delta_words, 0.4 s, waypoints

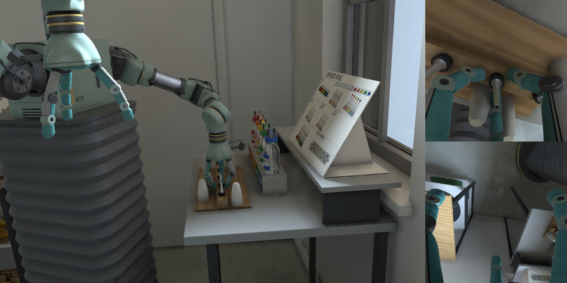R -247 116 640, 0 100 0, 34 0 94, 142, tips 0 -82 147, 71 41 147, -71 41 147. L -4 468 1158, 0 100 0, 80 0 -60, 34, tips 0 25 147, 22 -13 146, -22 -13 147. Base. Camera 516, -2 27 96, 100 7 0

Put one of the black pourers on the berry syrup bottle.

R right 0 tipaway 0 L right 0 tipaway 0 close 9t500498500i494504501m505504500 B500500500
